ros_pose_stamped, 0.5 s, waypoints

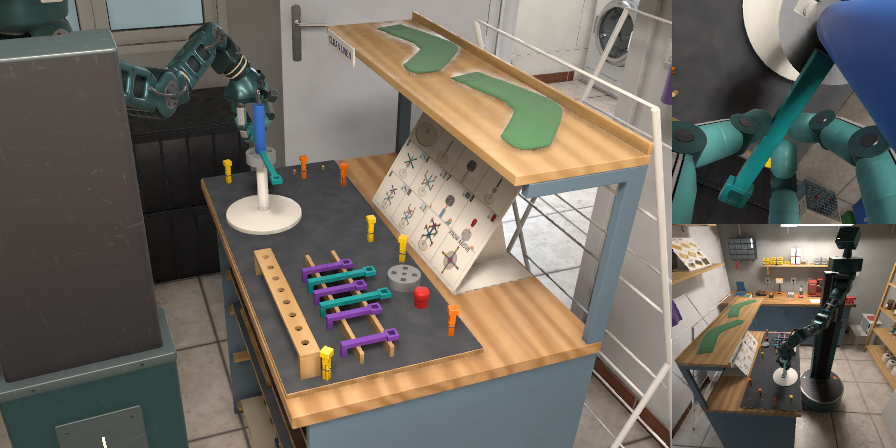R 533 -416 193, 2 -5 -100, 7 100 -5, 12, tips 0 -18 153, 10 6 152, -11 6 152. Base. Camera -940 -52 834, 80 -32 -51, -36 -93 1
pose: {position: {x: 0.5327, y: -0.4161, z: 0.1926}, orientation: {x: 0.037, y: 0.999, z: -0.023, w: 0.010}}
gripper: {position: 0.0119}
thumb: {thumb_x: 0.0000, thumb_y: -0.0181, thumb_z: 0.1528}
index: {index_x: 0.0103, index_y: 0.0059, index_z: 0.1521}
middle: {middle_x: -0.0111, middle_y: 0.0064, middle_z: 0.1520}
base: {forward: 0.0000, left: 0.0000, turn_left: 0.000}

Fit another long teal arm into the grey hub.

pose: {position: {x: 0.5327, y: -0.4162, z: 0.1914}, orientation: {x: 0.037, y: 0.999, z: -0.023, w: 0.008}}
gripper: {position: 0.0163}
thumb: {thumb_x: 0.0000, thumb_y: -0.0205, thumb_z: 0.1520}
index: {index_x: 0.0126, index_y: 0.0071, index_z: 0.1520}
middle: {middle_x: -0.0135, middle_y: 0.0077, middle_z: 0.1516}
base: {forward: 0.0001, left: 0.0000, turn_left: 0.000}
